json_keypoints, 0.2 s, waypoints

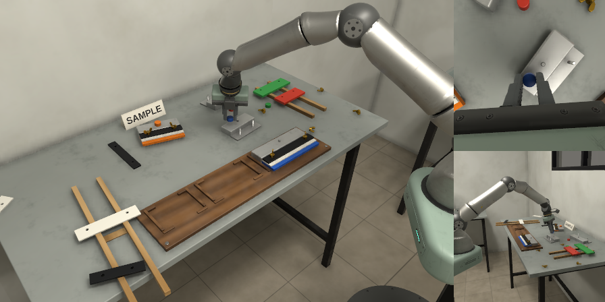R 659 -285 59, 4 -27 -96, -99 -11 -1, 21. Camera 480 813 768, 13 -78 -61, -99 -17 0
{"arm": {"points": [653.5, -253.4, 174.1, 678.7, -282.9, 58.8, 638.4, -287.5, 58.3]}}

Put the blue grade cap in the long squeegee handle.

{"arm": {"points": [602.2, -227.4, 183.3, 616.3, -257.5, 67.6, 596.4, -259.8, 67.5]}}
